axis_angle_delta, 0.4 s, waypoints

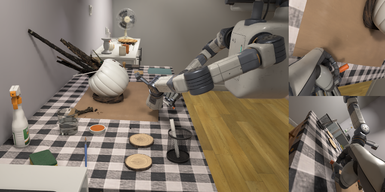R 333 -126 40, 46 34 -82, 26 83 49, 0, tips 18 37 106, 19 56 108, 6 45 63, -10 42 56, -22 42 51. L 386 -169 75, -44 -88 -17, -42 3 91, 0, tips 17 -40 106, 19 -50 107, 7 -44 71, -10 -40 63, -21 -39 57. Camera 539 1021 507, -7 -94 -33, -100 6 3

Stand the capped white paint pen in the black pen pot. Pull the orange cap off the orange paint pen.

right position: 0.0 0.0 0.0; gripper: 0.1; thumb: 0.3 2.3 -1.4; index: 0.7 -2.6 -2.5; middle: 0.0 0.0 0.0; ring: 0.0 0.0 0.0; little: 0.0 0.0 0.0
left position: 0.0 0.0 0.0; gripper: 1.5; thumb: 0.0 1.5 0.1; index: -0.2 -1.8 0.1; middle: 0.0 0.0 0.3; ring: 0.0 0.0 0.2; little: 0.0 0.0 0.2
